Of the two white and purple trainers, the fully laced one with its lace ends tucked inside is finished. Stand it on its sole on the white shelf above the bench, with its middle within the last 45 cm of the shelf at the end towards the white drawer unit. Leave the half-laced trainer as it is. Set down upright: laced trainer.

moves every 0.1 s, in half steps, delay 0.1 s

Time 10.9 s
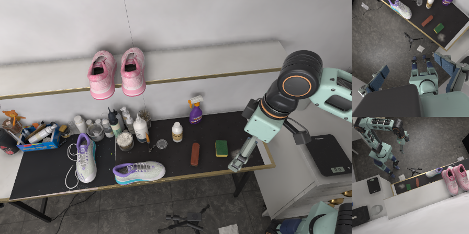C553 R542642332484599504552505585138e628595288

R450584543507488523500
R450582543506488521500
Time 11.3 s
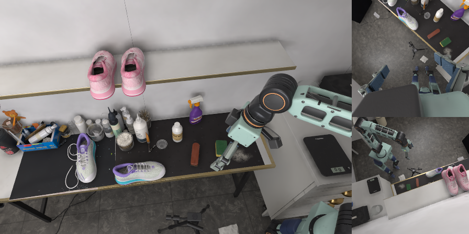C553 R531661342469595506543508590138e627595289

R447584542506488521500
R450584543507488523500
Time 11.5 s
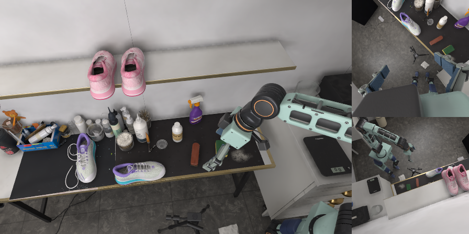C553 R527667345464593507539508592138e624595291

R450584543507488523500
R448582544506488521500
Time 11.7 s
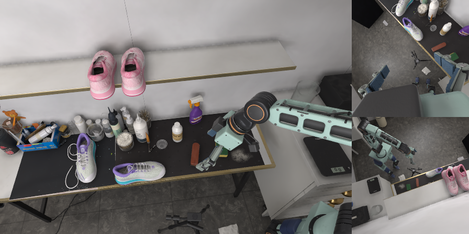C553 R521677350456590507534509594138e621595294

R446584544506486521500
R446584544507486523500
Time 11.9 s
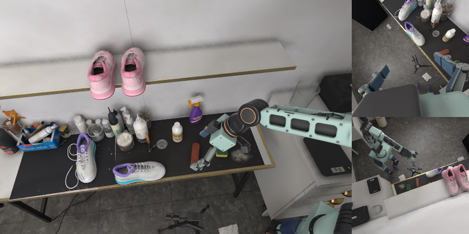C553 R514688356448585506527510596138e616596298

R449582541507488523500
R450584543506488521500
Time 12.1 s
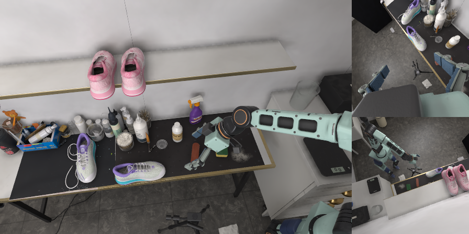C553 R509697360441581505521509597138e610598304

R448584544506488521500
R446582544507488523500
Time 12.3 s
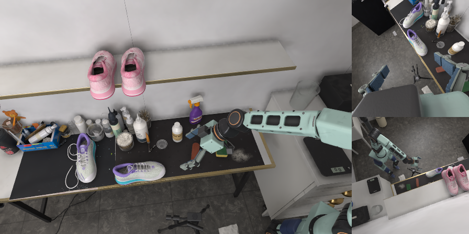C553 R504706365436576504516508598138e604602312

R448580544506488521500
R448580544506488521500
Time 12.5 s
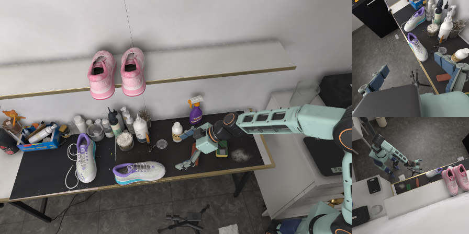C553 R498715370430571503511507599138e600607323

R446580544506490521500
R448580544506490521500
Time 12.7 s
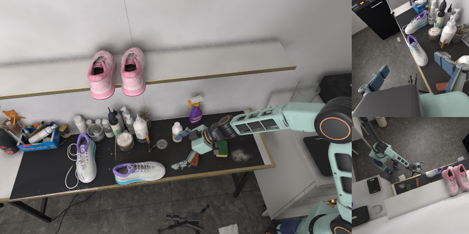C553 R493724374425566501506506600138e597615334

R447582538506490519500
R445586532506492517500
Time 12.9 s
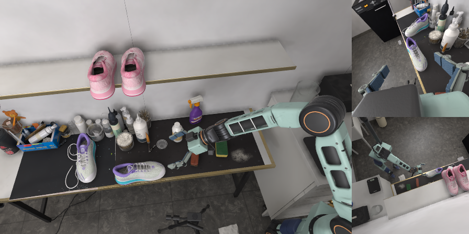C553 R487733379421561499501504600138e595624345

R446586526505494513500
R445588520504496511500
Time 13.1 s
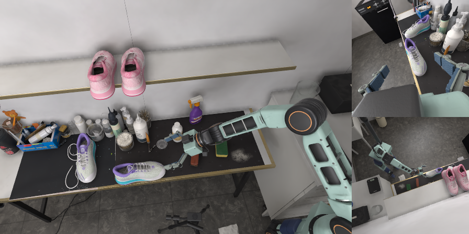C553 R482743382418557497498502600138e592635353

R444590514502496510500
R444592507501498506500
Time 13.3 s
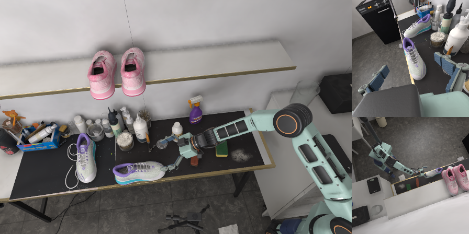C553 R476753384416555496496501600138e588646358

R450586504
R457574501
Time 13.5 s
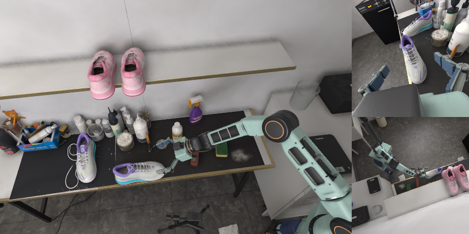C553 R471763384416554495495500600138e583657360

R471550500
R485522499
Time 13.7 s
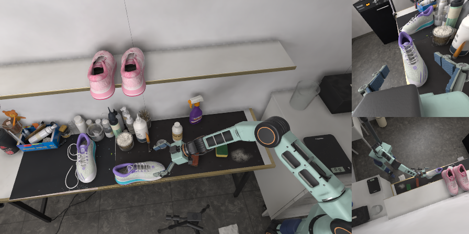C553 R467770384416554495495500600138e579666360

hold
hold
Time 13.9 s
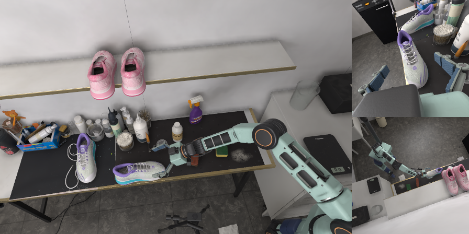C553 R466772384415553496495500600138e577669360

R496502501
R479516498
